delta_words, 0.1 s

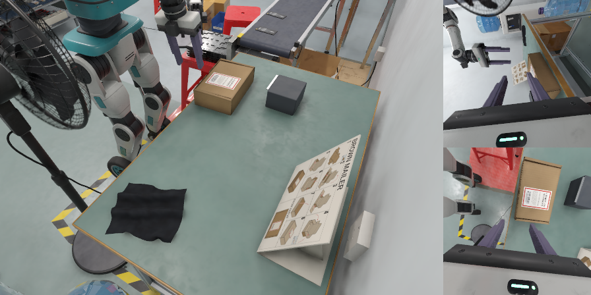R -105 491 805, 14 99 9, 90 -9 -42, 70. L -89 517 1041, 12 7 -99, -1 100 7, 55. Base. Camera 1390, 0 75 66, 100 0 0

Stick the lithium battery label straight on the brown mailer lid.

R right 2 down 2 near 1 tipaway 0 L right 2 down 1 near 1 tipaway 0 B494500500
